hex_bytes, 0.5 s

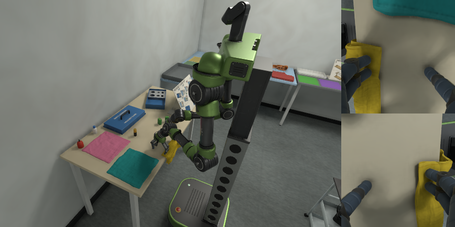R 47 996 1156, 1 100 0, 89 -1 -45, 85, tips 0 -52 146, 12 51 147, -12 50 147. L -26 996 998, 0 100 0, -91 0 41, 85, tips 0 51 146, 12 -51 147, -12 -50 147. Base. Camera 1014, 3 56 83, 100 -6 0

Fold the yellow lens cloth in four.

8008008008008008005098008008008007F87F380080D7FE8008008008008008005328008008008008087F2800800800800800800
